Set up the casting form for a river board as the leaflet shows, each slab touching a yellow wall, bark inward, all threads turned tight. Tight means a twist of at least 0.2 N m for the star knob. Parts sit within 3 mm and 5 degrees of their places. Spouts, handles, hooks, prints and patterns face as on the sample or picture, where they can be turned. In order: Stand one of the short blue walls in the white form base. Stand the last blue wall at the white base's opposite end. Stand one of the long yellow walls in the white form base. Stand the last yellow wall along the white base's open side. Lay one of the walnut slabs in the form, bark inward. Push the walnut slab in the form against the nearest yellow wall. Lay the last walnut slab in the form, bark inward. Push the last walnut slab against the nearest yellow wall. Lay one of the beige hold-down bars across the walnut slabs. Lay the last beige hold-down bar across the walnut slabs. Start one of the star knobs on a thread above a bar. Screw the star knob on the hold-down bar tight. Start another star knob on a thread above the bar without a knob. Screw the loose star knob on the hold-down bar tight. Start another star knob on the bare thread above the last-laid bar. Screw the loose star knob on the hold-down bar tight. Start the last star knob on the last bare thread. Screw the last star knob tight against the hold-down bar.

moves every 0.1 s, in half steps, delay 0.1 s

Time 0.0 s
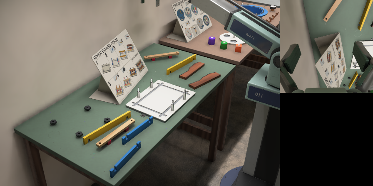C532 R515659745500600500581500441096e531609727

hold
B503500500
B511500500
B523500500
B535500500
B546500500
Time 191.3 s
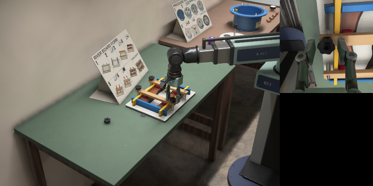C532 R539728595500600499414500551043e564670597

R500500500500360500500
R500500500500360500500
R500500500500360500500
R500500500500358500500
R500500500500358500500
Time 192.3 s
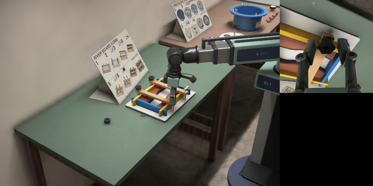C532 R539728595500600500490500400043e564670597

R500500500500360500500
R500500500500360500500
R500500500500360500500
R500498500500360500500
R500498500500360500500
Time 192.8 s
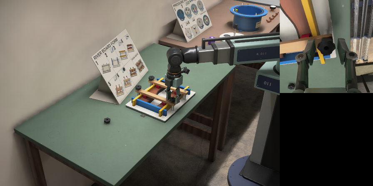C532 R539728595500600500579500438043e564670597

R500500500500358500500
R500500500500358500500
R500500500500360500500
R500500500500360500500
R500500500498384500500
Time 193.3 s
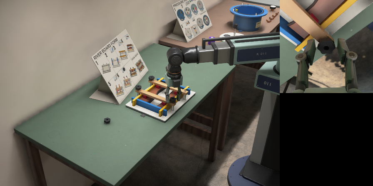C532 R539728595500600501594500534043e564670596

R500500500498426500500
hold
R500500500500490500500
R500500500500498500460
R500500500500500500460
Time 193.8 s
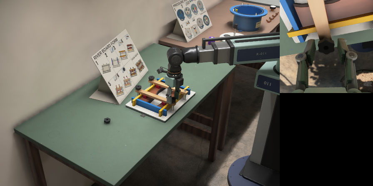C532 R539728595500600500572500570043e564670597

R500500500500500500460
R500500500500500500465
hold
hold
R500500500500524500500
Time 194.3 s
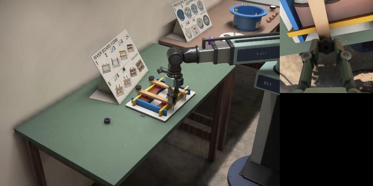C532 R539728595500600500572500570028e564670597

R500500500500568500500
R500500500500608500500
R500500500500630500500
R500500500500636500500
R500500500502640500500
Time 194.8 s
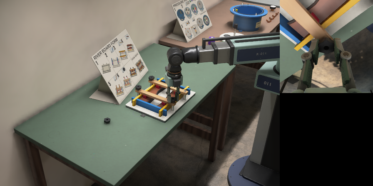C532 R539728595500600500598500518028e564670597

R500500500500640500500
R500500500500640500500
R500500500500640500500
R500500500500640500500
R500500500500642500500
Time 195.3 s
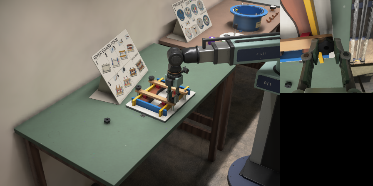C532 R539728595500600500568500427028e564670597

R500500500500642500500
R500500500500640500500
R500500500500640500500
R500500500500640500500
R500500500500640500500
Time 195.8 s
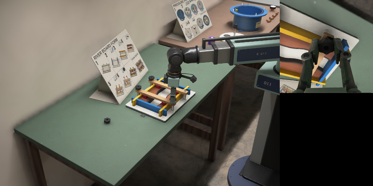C532 R539728595500600500475500403028e564670596

R500500500500640500500
R500500500500640500500
R500500500500642500500
R500500500500642500500
R500500500500642500500
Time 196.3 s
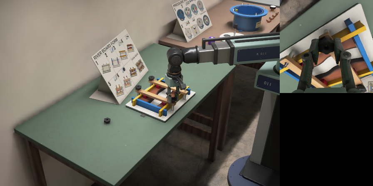C532 R539728595500600500405500470028e564670597

R500500500500640500500
R500500500500640500500
R500500500500640500500
R500500500500640500500
R500500500500640500500
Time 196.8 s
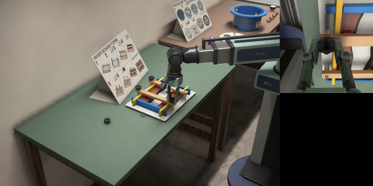C532 R539728595500600500423500564028e564670597

R500500500500616500500
R500500500500574500500
hold
hold
hold
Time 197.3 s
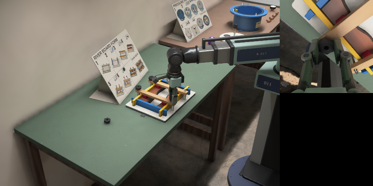C532 R539728595500600500475500597028e564670597

hold
R500500500500500500515
hold
hold
hold
R500500500500494500500
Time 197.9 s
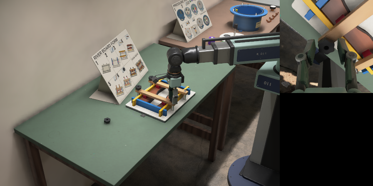C532 R539728595500600500475500597043e564670597

R500500500500456500500
R500500500500412500500
R500500500500378500500
R500500500500366500500
R500500500500362500500
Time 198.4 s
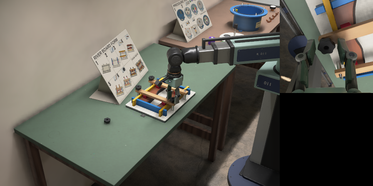C532 R539728595500600500433500574043e564670597

R500500500500360500500
R500500500500360500500
R500500500500360500500
R500500500500360500500
R500500500500360500500
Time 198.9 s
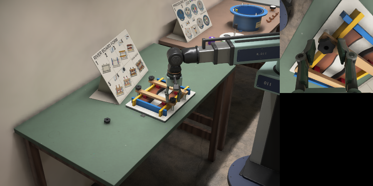C532 R539728595500600500401500484043e564670597

R500500500500358500500
R500500500500358500500
R500500500500360500500
R500500500500360500500
R500500500500360500500
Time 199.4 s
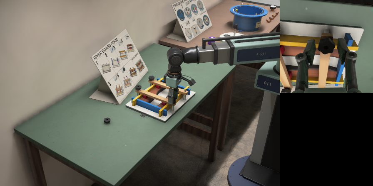C532 R539728595500600500461500408043e564670597

R500500500500360500500
R500500500500360500500
R500500500500360500500
R500500500500360500500
R500500500500360500500
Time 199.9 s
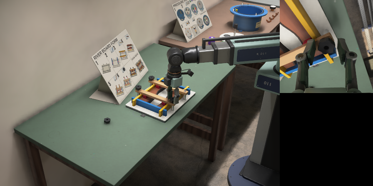C532 R539728595500600500557500418043e564670597

R500500500502360500500
R500500500502360500500
R500500500500360500500
R500500500500358500500
R500500500500358500500
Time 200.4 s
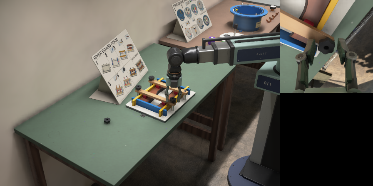C532 R539728595500600500600500504043e564670596

R500500500500366500500
R500500500500404500500
hold
hold
R500500500500496500460
